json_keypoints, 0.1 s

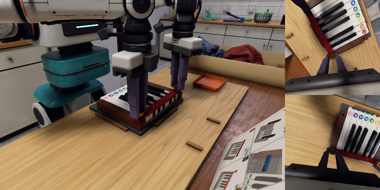R 507 -133 885, 0 0 -100, -13 99 0, 25. L 510 83 886, 0 0 -100, -94 35 0, 25. Base. Camera 767 -443 1145, -55 70 -46, 79 62 0
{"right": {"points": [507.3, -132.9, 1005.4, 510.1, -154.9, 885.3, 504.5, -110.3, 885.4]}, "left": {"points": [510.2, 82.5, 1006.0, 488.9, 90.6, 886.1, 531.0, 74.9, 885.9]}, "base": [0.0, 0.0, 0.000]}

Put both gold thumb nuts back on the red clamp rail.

{"right": {"points": [507.0, -133.1, 1005.2, 499.7, -151.5, 885.2, 514.6, -114.3, 885.3]}, "left": {"points": [510.0, 82.4, 1005.0, 496.8, 98.1, 885.1, 523.0, 67.5, 885.0]}}
